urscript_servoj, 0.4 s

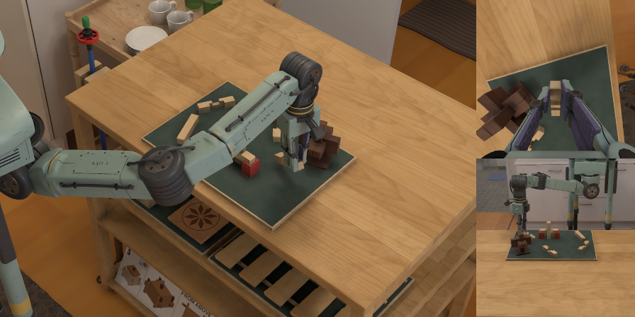R joints 63 104 -80 67 96 -106 -78, 761 -304 96, -1 -5 -100, -99 12 0, 19. Torso joints 591. Base. Camera -163 -1250 1380, 44 56 -70, 79 -61 1
servoj([1.0985, 1.8185, -1.3930, 1.1626, 1.6804, -1.8414, -1.3543])
rq_move(214)
set_torso([0.591])
set_base([0.000, 0.000, 0.0000])

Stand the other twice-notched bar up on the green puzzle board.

servoj([0.9856, 1.9698, -1.5763, 1.3789, 1.4531, -1.8983, -1.1596])
rq_move(233)
set_base([0.000, 0.000, -0.0002])
